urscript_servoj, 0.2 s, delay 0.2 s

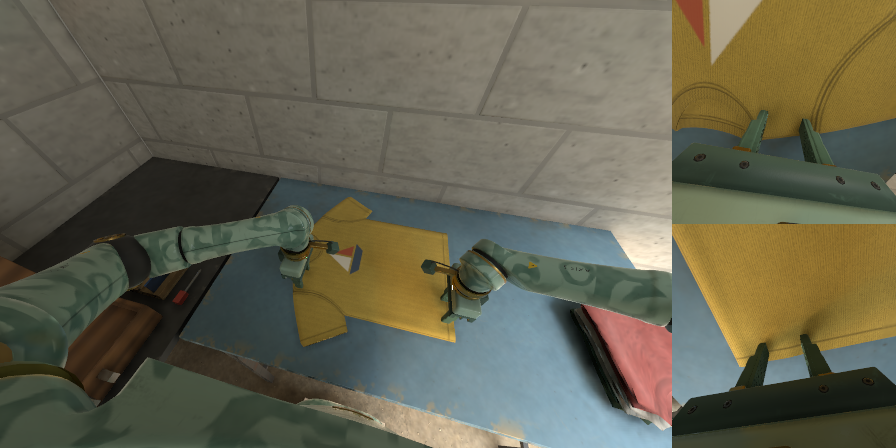R joints 78 41 -108 102 -132 76 -42, 411 -192 834, 0 1 -100, 100 -1 0, 45. L joints 49 39 -70 103 86 -105 2, 410 185 834, 1 1 -100, -100 -1 -1, 45. Torso joints 377. Base. Camera 126 19 1411, 64 16 -75, 24 -97 0
servoj([1.3608, 0.7069, -1.8901, 1.7883, -2.3063, 1.3303, -0.7339]) # right
rq_move(151) # right
servoj([0.8564, 0.6757, -1.2215, 1.7897, 1.5075, -1.8297, 0.0359]) # left
rq_move(151) # left
set_torso([0.377])
set_base([0.000, 0.000, 0.0000])

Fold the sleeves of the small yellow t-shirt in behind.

servoj([1.3567, 0.7090, -1.8917, 1.7896, -2.3117, 1.3254, -0.7293]) # right
servoj([0.8508, 0.6773, -1.2214, 1.7904, 1.4995, -1.8202, 0.0319]) # left
set_torso([0.376])
set_base([0.000, 0.000, -0.0001])
